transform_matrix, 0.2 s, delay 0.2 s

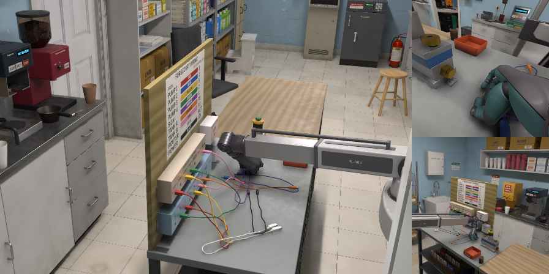R 687 -296 2, 9 -46 -89, -99 -14 -3, 8, tips 17 29 104, 18 67 105, 6 36 87, -9 31 77, -18 32 70. Base. Camera 366 1699 1028, 24 -89 -40, -96 -27 2
matrix: 0.114 -0.990 0.088 0.687 -0.879 -0.142 -0.456 -0.296 0.464 -0.026 -0.886 0.002; gripper: 0.008; thumb: 0.017 0.029 0.104; index: 0.018 0.067 0.105; middle: 0.006 0.036 0.087; ring: -0.009 0.031 0.077; little: -0.018 0.032 0.070
base: 0.000 0.000 0.000

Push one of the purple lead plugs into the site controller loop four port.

matrix: 0.116 -0.990 0.086 0.679 -0.874 -0.143 -0.465 -0.275 0.472 -0.021 -0.881 -0.001; thumb: 0.017 0.028 0.105; index: 0.018 0.066 0.105; middle: 0.007 0.037 0.087; ring: -0.008 0.031 0.078; little: -0.018 0.032 0.071
